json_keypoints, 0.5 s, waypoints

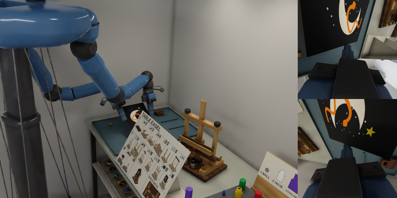R 578 -273 110, -16 -28 -95, 48 81 -33, 0. L 428 -177 106, -9 -56 -82, -46 -71 54, 0. Base. Camera -897 -1140 943, 79 47 -40, 53 -85 3
{"right": {"points": [597.0, -238.8, 223.7, 572.9, -281.0, 113.6, 582.5, -264.8, 107.0]}, "left": {"points": [439.0, -109.8, 204.9, 423.3, -184.5, 111.7, 432.6, -170.4, 101.0]}, "base": [0.0, 0.0, 0.000]}

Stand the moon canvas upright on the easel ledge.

{"right": {"points": [591.2, -279.8, 263.3, 574.5, -294.0, 144.8, 589.2, -280.0, 142.9]}, "left": {"points": [478.4, -115.0, 253.9, 462.9, -168.6, 147.2, 477.2, -156.2, 140.8]}}
